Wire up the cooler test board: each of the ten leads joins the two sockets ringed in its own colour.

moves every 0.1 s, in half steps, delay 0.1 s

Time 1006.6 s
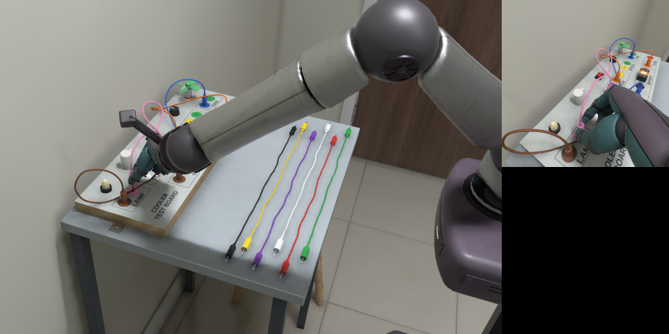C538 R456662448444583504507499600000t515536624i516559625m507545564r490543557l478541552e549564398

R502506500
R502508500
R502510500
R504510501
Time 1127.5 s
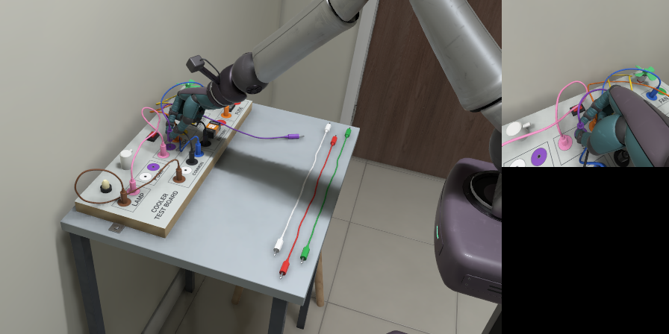C538 R469662487452582470456506589001t515535624i516558626m507545565r490542557l479542552e560555449

hold
hold
hold
hold
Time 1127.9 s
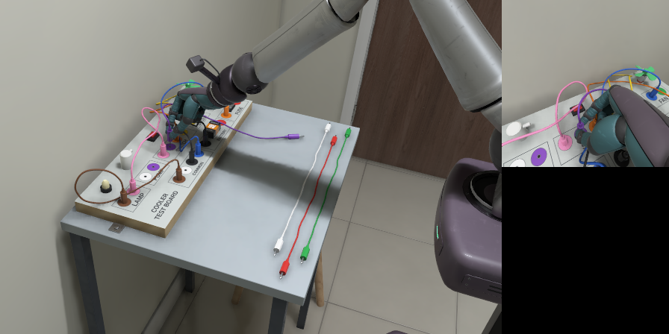C538 R469662487452582470456506589001t515535624i516558626m507545565r490542557l479542552e560555449

hold
hold
hold
R502500498t501507498i501492497
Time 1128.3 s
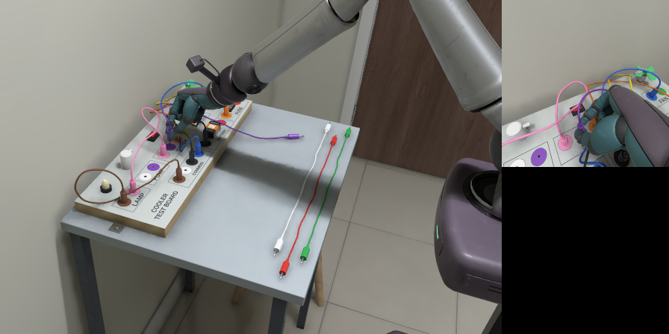C538 R469662487452582470456506589001t515535624i516558626m507545565r490542557l479542552e560555449

R502502498498500502500
R502504498m500500499
R502506500
R502506500
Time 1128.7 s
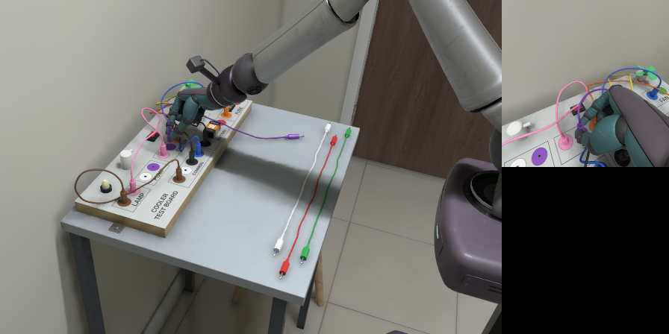C538 R469663487452582470456507589001t515535624i516557625m507545565r490542557l479542552e560555449

R502508500
R502508498
R502510498
R502512498t501508498
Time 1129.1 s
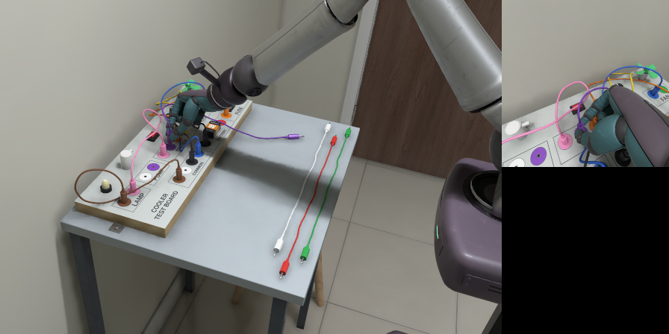C538 R469664487451582470455507589001t515535624i516557625m507545564r490542557l479542552e560556449

R504514501t501510497i502490497r500501499l500500499
R504514501t501512497i502488496m500500499
Rt501513496i502487495
R502498500500500500500t501515495i502485494
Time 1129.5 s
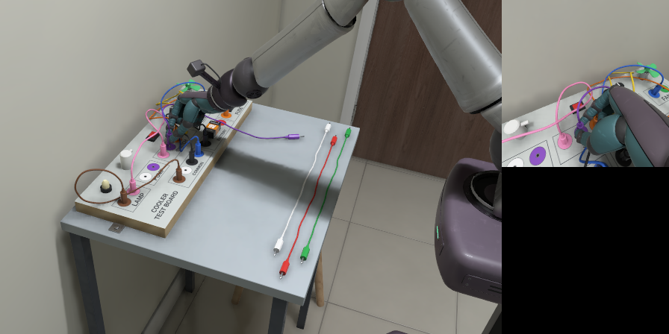C538 R469665488451582470455506589000t516536624i517557625m507545564r490543556l478542551e558557448

R502498498t501516494i503484493
Ri503484494
hold
hold
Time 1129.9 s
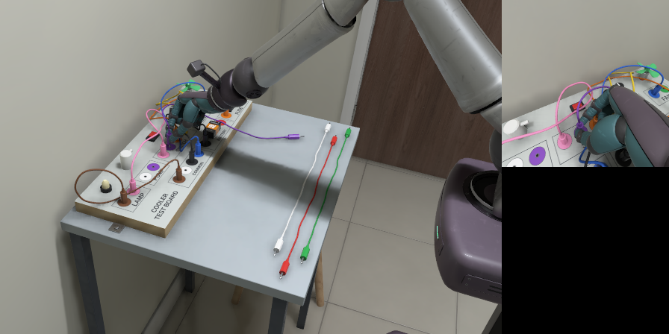C538 R469665488451582470455506589000t516536624i517557625m507545563r490543556l478542551e559557448

hold
Rt501514495i501485494r500500499
Rt500512496i500486495
Rt500508498i500490497
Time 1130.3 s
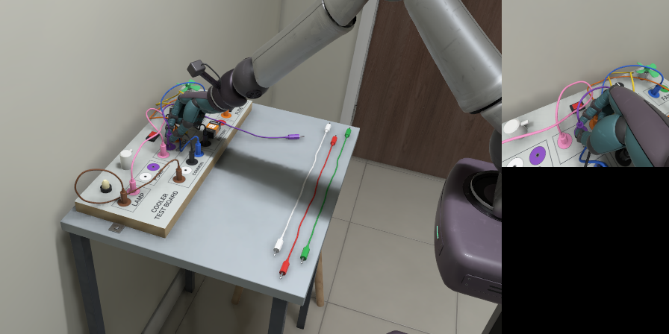C538 R469665487451582470455506589000t516536624i518557626m507545563r490543556l478542551e559557448

Rt501510497i501488496
R504504499t501513496i502486495
R504506499t502515495i503484494
R504510499t502517494i503483493
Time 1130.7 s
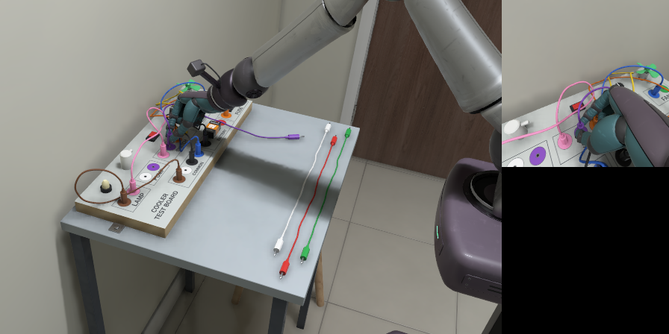C538 R469665487451582470455506589000t515536624i516557626m507545563r490543556l478542551e559557448

R502512498i503482493
R502512498
R502512498
hold
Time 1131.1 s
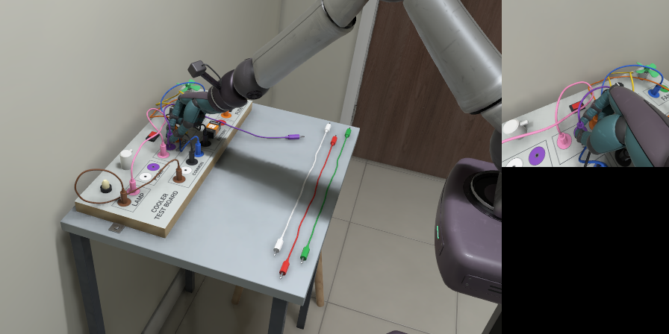C538 R469665488451582470455506589000t516536624i516557625m507545563r490543556l478542551e558557448

hold
hold
hold
hold
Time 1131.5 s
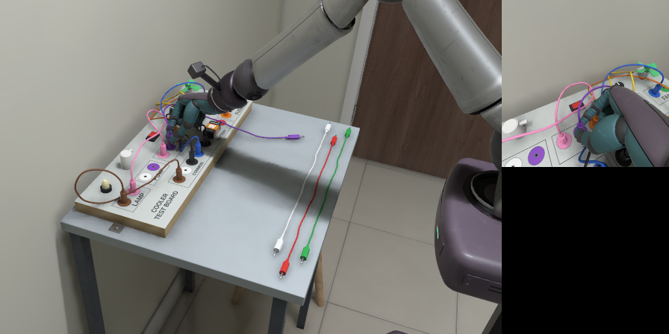C538 R469666488451582470455506589000t516536624i516557626m507545563r490543556l478542551e558557448

hold
R502504498
Rt501514495i502486494m500500501r500500501l500500501
R502502498t500505498i500495497m500498504r500499504l501499503
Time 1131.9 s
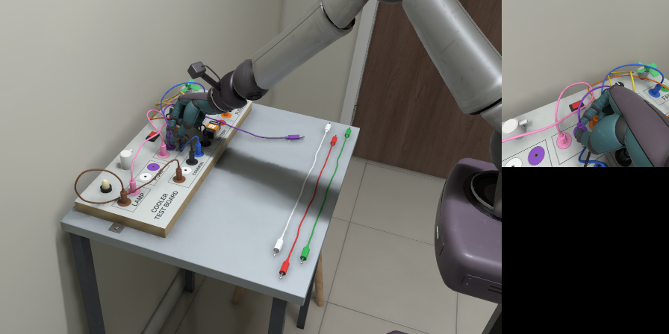C538 R469666488451582470455506589000t516536624i516557626m507545563r490543556l478542551e558557448

R502500498501500496500t499497500i499503500m499499506r500497509l501498507
R498494498508500485500t499495500i499505500m499500509r500498505l500498504
R496486497519500470500t499495501i499505501m499501509l500499503
R493478495526498461500i500504500m500501507r500500502l500500503
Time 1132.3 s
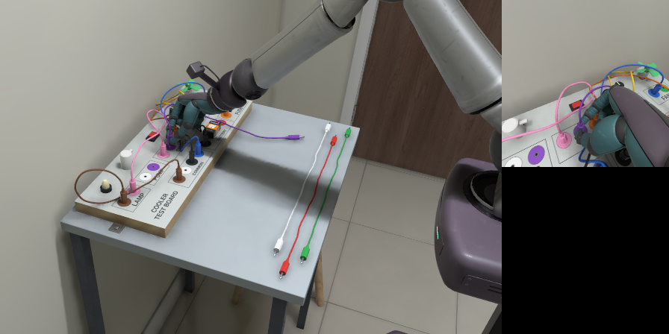C538 R469666487453583471455506589003t515533624i516560625m506543569r490540563l479540556e558557448

R491472495531498456500t500499500i499503500m500501505l500500502
R491472495531498454500m500501503l500500502
R491474495529498456500i500499500m500500499r500500502
R495482495521500469500
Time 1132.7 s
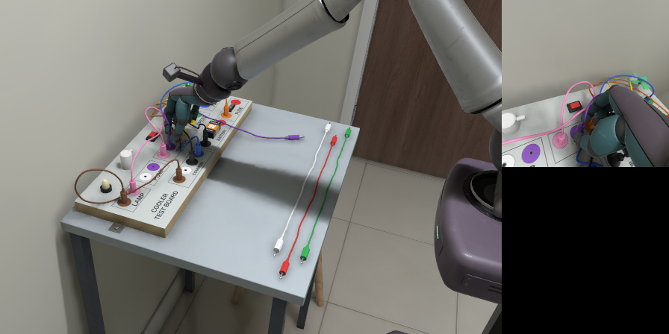C538 R468663487474595484456502590008t515531624i515564625m506544576r490540565l478539559e559556446

hold
R502496498505500493500
hold
hold
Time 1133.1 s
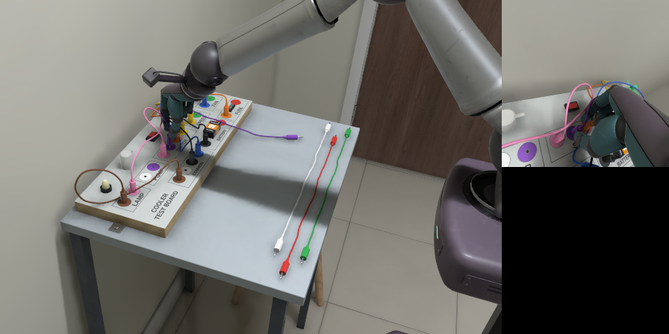C538 R468661487487599493456500590007t515531624i515563625m506544575r490540566l478539559e557557444

hold
hold
hold
hold
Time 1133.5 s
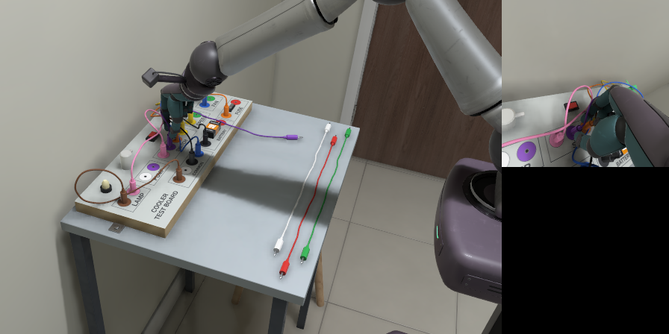C538 R468661487488599494456500590007t515531624i515563625m506544575r490540566l478539559e557557444

R502500502t500501500i500498500
R500500502t500504500i500495500
hold
Rt500504500i501495500
Rt500504500i501495500
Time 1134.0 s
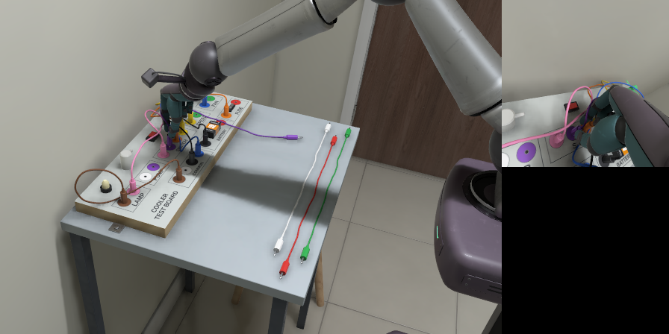C538 R468661487488599494456500590002t515534624i516558626m506544575r490540566l478539559e557557445

Rt500504500i501495500
R502506500t500504500i500495500
R502512500t500501500i500497500
Rt501506498i501493497m500500499r500500499
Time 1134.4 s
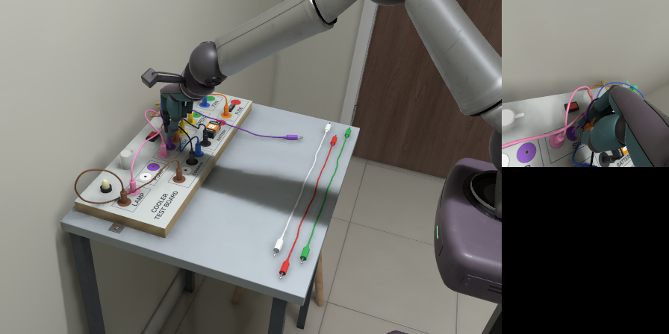C538 R468661487488599494456500590000t515537625i516554626m506544575r490540566l478539559e557557445

Rt501511497i502488496m500500497r500500497l501500498
Rt501514496i502486495
Rm500500497r500500497l501501497
Rm500500497r500500497
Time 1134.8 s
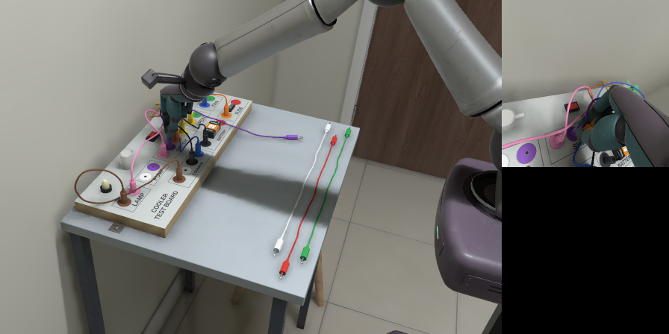C538 R467662487488599494456500590000t515538625i516553626m506544572r490540563l479539557e556558445

Rm500500497r500500497l500500498
R504512499m500500497r500500497l500500498
R504520499
R504526499m500500497r500501497l500501498
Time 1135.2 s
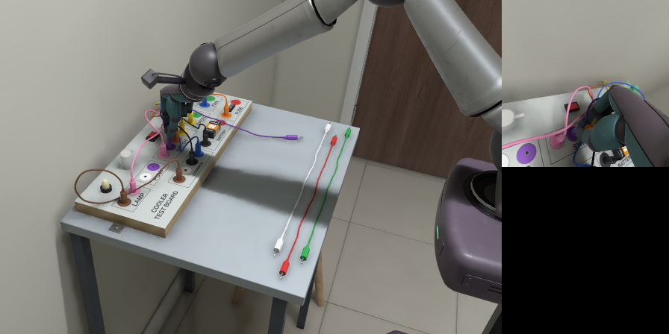C538 R467662487487599494456500590000t515538625i516553626m506544568r490540560l479540554e556558445

R504532499
R504538499m500500497r500501498l500501498
R506542499
R504536499m500501498r499501499l500501498
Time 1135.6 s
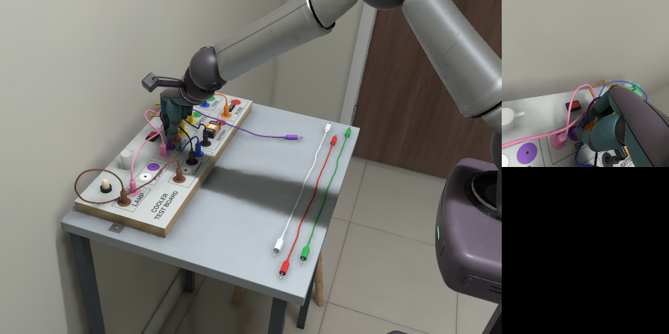C538 R467663487487599494456499590000t515537625i516552626m506544565r490541557l478541552e555559444

hold
R506528499
R506512499m500500499r500501499
R506504499
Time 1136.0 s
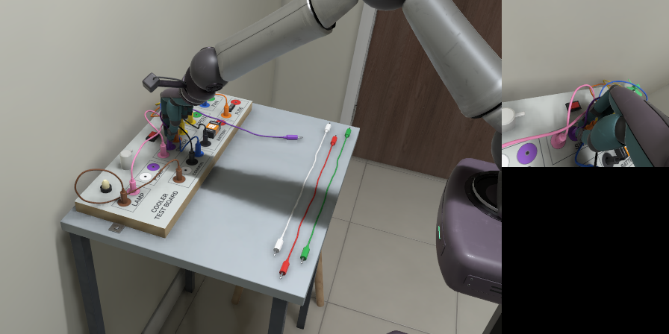C538 R467663487486599494456499590000t515537625i516552626m506545563r490542557l478542551e555559444

R504502499
hold
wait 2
R502498500
hold
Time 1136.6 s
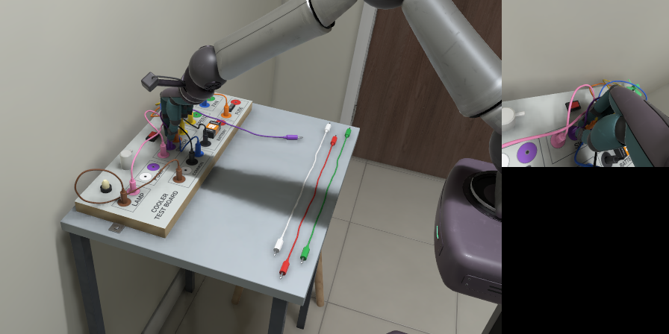C538 R468663487488599494456500590000t515537625i516553626m506545563r490543556l478542551e555558444

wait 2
Ri502488496
Rt501507498i501495498m500499504r500499502l500500502
Rt500498499i499505499m500499509r500498506l501497504
Rt500494500i498513501m500500508r500498509l501498506
Rt500494499i498512499m500500506l500499504
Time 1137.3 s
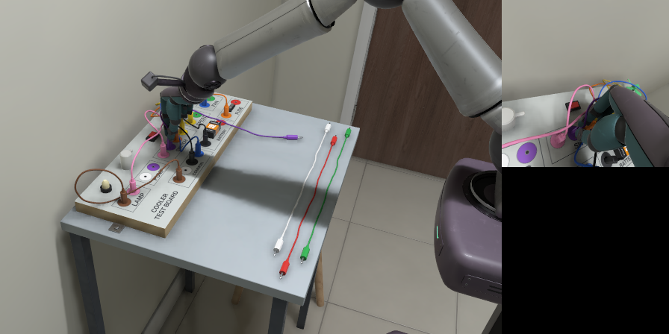C538 R467663487488599494456500590000t515536625i516552626m506544565r490542557l478542552e555558444

Rt500495500i499508499r500500504l500500502
Rt500498500i500501499m500500502l500500502
Rr500500501
R504494501m500500501l500500502
R506482501
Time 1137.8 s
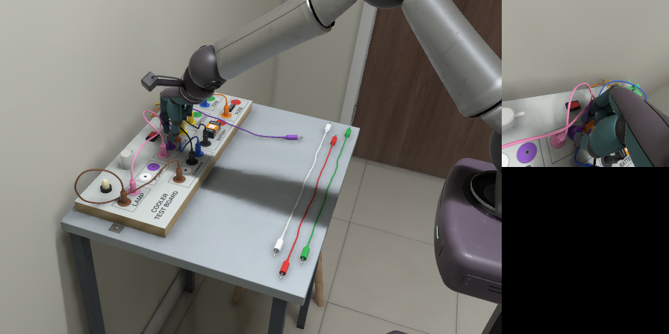C538 R468663487488599494456500590009t515530624i515564625m506544573r490540566l478540558e555558444

R510464501
R518442505l501499501
R537426512503500494500
R566422522509502483500
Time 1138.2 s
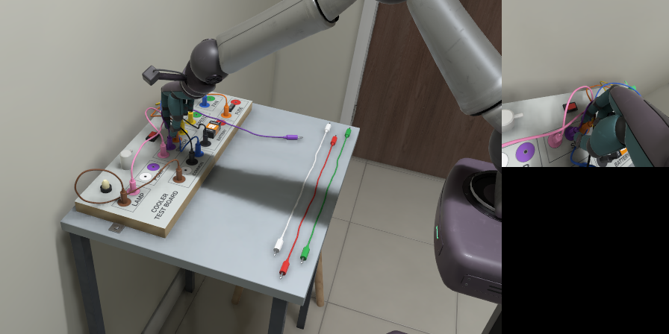C538 R468659487488599494456500590008t515530624i515563625m506544574r490540566l478539559e558556444

R595428530515502470500
R616444537521502455500
R631464542526504445500
R637482543529504440500e516482484
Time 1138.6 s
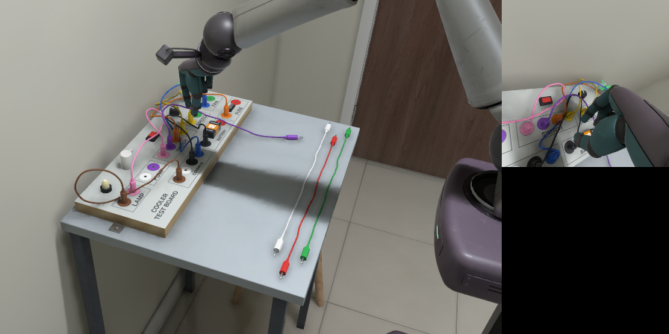C538 R479648491498600499456500590008t515530624i515563625m506544574r490540566l479539560e566547443

R639496543530504436500
R637506545530504436500
R635520544530506434500
R633536542530506434500
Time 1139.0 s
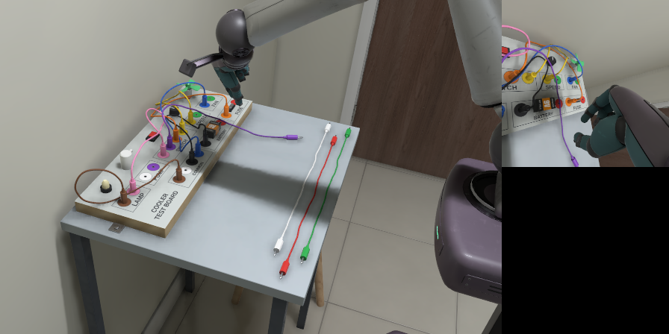C538 R502645499530594514458500591008t515530624i515563625m506544574r490540566l479539560e568545440

R626552539530504434500
R612574537527504437500
R591592530524502447500
R562602519516502462500e427586513
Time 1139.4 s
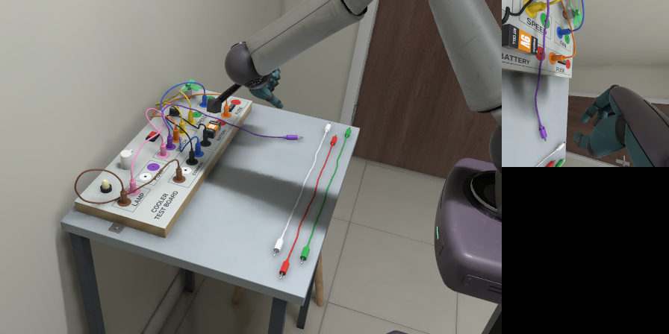C538 R524650506562574527460499592008t515530624i515563625m506544574r490540566l479539560e561550438

R539598510
R519584505503500490500
R510562501
R502536500
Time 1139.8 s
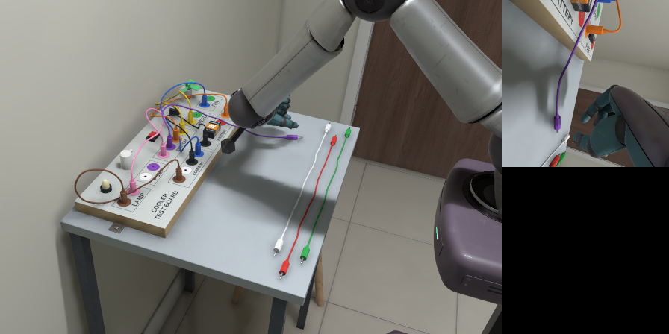C538 R534665510576557532461499592008t515530624i515563625m506544574r490540566l479539560e550563440

R500516500
hold
R502500500
hold
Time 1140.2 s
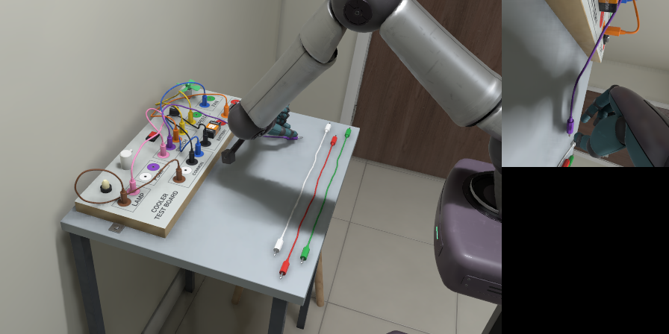C538 R535672510576556533461499592008t515530624i515563625m506544574r490540566l479539560e548566440

hold
R502502500
R502506500502502502500
R502512498
R502514498
R502514498
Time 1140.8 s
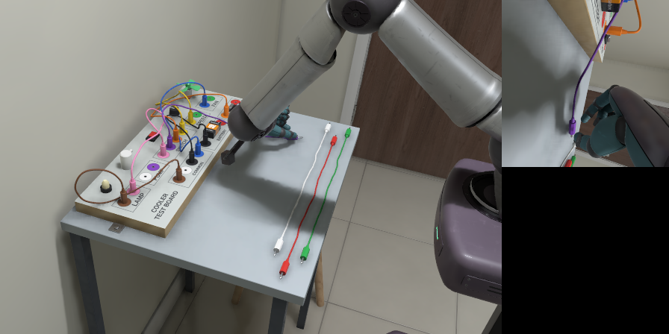C538 R535673510576556532462498592008t515530624i515563625m506544574r490540566l479539560e548567440

R502514500
R502514500
R502516500
R502512500
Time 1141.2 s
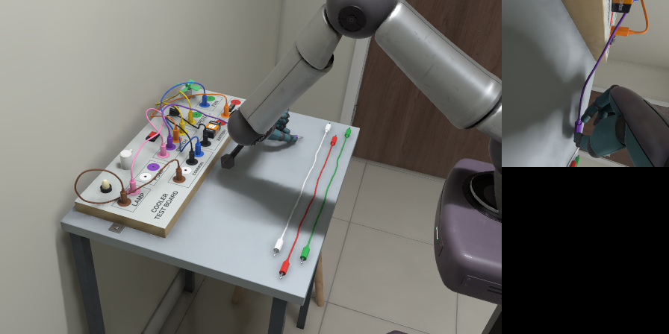C538 R535675510576556532462498592008t515530624i515563625m506544574r490540566l479539560e547569441

R502508500
hold
hold
Rt501505500i500496500
hold
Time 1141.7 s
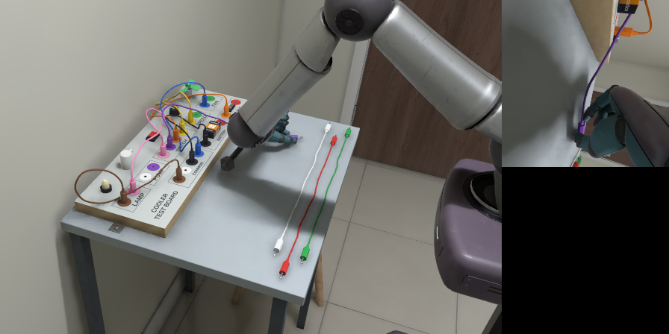C538 R535677510576556533462498592008t514530624i515563625m506544574r490540566l479539560e546570441

Rt501506500
Rt501505500i501494500
Rt501505500
Rt501501500i500497500
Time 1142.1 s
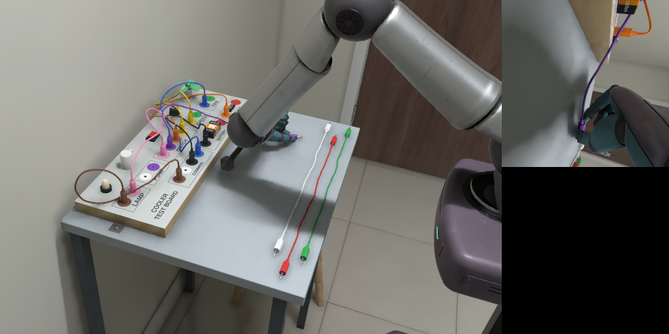C538 R535676510576556533462498592002t514536625i515561626m506544574r490540566l479539560e546570441

Rt501506498i501493498m500500499r500500499l500500499
Rt502511496i502488495m500500497r500500497l500500498
Rt502515495i503484494l501500497
Rm500500497r500500497
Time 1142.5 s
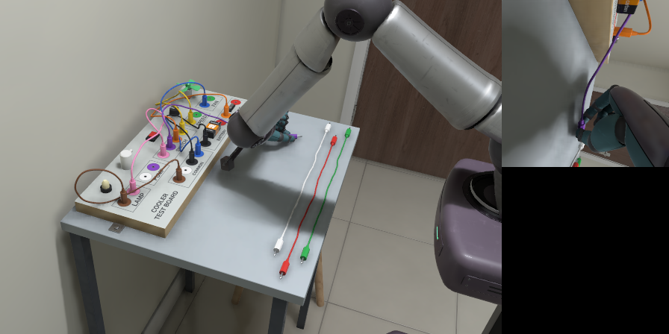C538 R535676510576556533462498592000t514538624i516560626m507544572r490540564l479539558e546570441

Rt502514495m500500497r500500497l501501497
Rm500500497r500500497
Rm500500497r500500497l500500498
Rm500500497r500500497l500500498
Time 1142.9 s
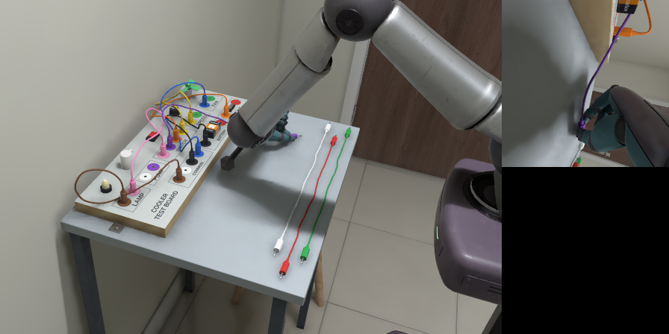C538 R535676510576556533462498592000t514538624i516560626m507544569r490540561l479540555e546570441

hold
Rm500500497r500501498l500501498
R502494498
R502478498m500500497r500501498
